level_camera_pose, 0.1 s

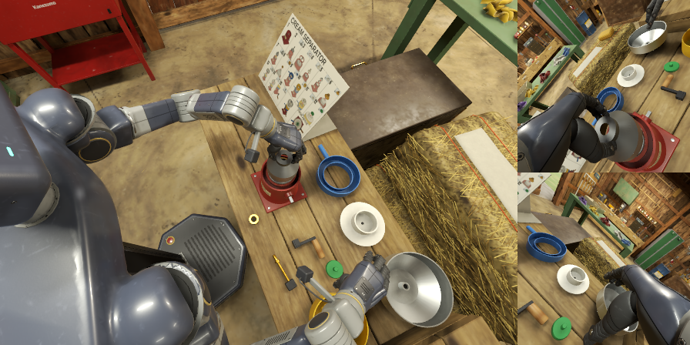R 238 649 7, 20 97 15, 77 -25 59, 96, tips 15 -12 123, 21 106 124, 4 106 125, -13 107 122, -28 104 102. L 70 614 313, 0 100 0, -100 0 4, 41, tips 15 -17 124, 24 -72 125, 7 -74 125, -10 -43 56, -22 -42 51. Base. Camera 864, -1 92 40, 100 1 0
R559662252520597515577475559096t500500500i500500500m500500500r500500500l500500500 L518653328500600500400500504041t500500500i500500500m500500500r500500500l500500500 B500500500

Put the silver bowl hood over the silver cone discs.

L517657329500600501400500505026t501480496i499510498m500510497r500501501l501501501
